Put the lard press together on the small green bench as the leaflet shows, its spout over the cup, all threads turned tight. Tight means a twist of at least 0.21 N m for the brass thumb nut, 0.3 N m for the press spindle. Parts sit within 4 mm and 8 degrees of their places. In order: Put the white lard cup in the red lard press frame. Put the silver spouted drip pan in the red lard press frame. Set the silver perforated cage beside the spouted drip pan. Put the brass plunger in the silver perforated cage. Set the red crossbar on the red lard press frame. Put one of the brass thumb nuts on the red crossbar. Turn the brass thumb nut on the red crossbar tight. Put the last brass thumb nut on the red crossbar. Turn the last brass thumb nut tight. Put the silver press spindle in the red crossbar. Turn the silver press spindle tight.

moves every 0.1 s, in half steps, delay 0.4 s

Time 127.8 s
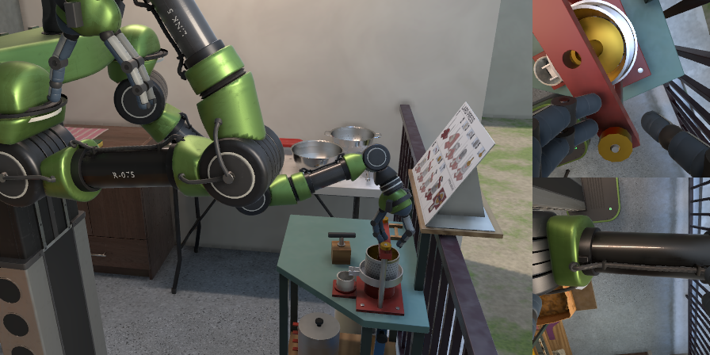C522 R440541439500600500598500481126t500425646i512574647m488574647e491563424 L583678565500600499577500436032t500525645i512477646m488476647e486643567

L547496478t500494499
L573500526t500498500
L565500567
L539500585t500501500i500508499
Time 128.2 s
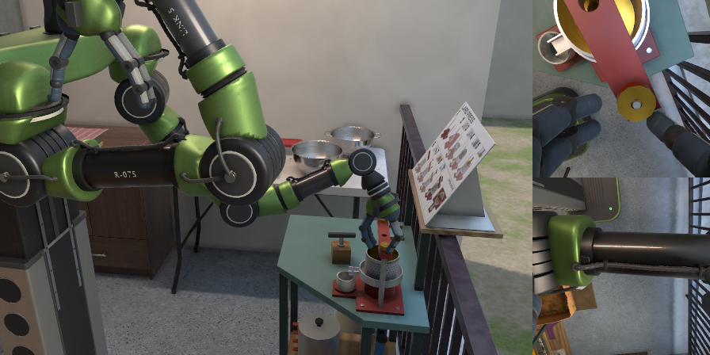C522 R439541439500600500598500481126t500425646i512574647m488574647e491562424 L576678555501600500577499436033t500526646i512476646m488477647e480649563

L490500566i500508499
L448500529i500503500m500507499
L423498472i500501500m500502499
L428494433i500499500
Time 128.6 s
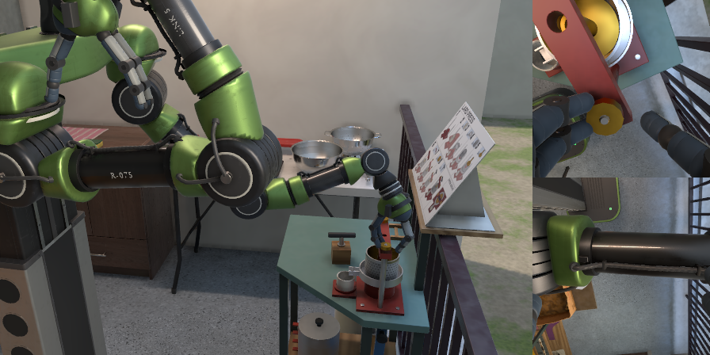C522 R439541438500600500598500481126t500425646i512574647m488574647e491563424 L585678561500600500577500436036t500525646i512474647m488470648e488641566

L464496418
L500500430t500491498
L547496478t500494499
L573500526t500498500
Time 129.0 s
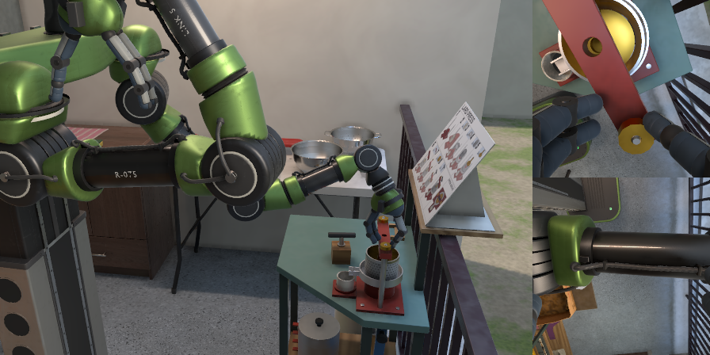C522 R440541439500600500598500481126t500425646i512574647m488574647e491562424 L579678562501600500577499436040t500533647i512477646m488476646e481647566

L565500567
L539500585t500501500i500508499
L490500566i500508499m500506500
L447500527i500503500m500508499
